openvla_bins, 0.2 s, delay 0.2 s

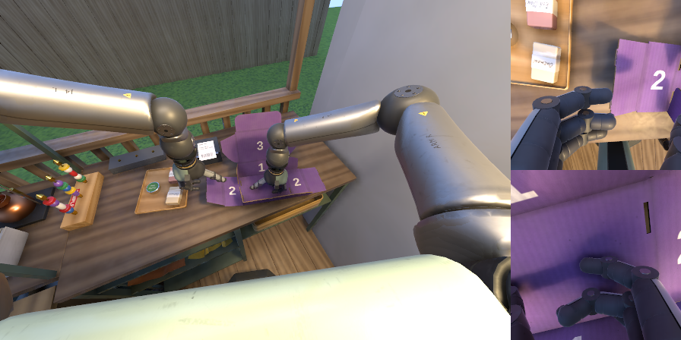R 84 78 752, 5 54 84, 100 -4 -4, 58, tips 0 -97 132, 23 -7 135, 0 -21 98, -23 -5 133. L -213 48 609, -12 49 86, 98 -8 18, 68, tips 0 98 131, 23 7 134, 0 12 124, -23 7 134. Base. Head -7 53. Camera 656, 0 -60 -80

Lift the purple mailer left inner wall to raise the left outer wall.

128 128 128 128 128 128 88 128 128 128 128 128 128 128 128 128 128 128 128 133 135 141 119 138 117 144 128 128 128 128 128 128 128 127 131 128 128 128 128 128 128 128 128
